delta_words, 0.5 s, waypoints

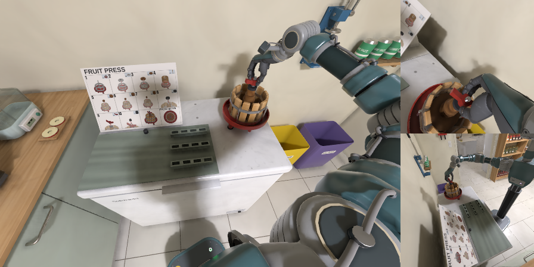R 231 353 584, -3 100 1, -34 -2 94, 26, tips 14 25 124, 25 65 125, 6 66 125, -10 43 56, -22 42 51. Base. Camera 597, 0 77 63, 100 0 0

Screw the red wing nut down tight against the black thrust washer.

R up 9 away 1 tipnear 7 tipright 3 open 39t501479500i499523500m500522500r500499505l501496505
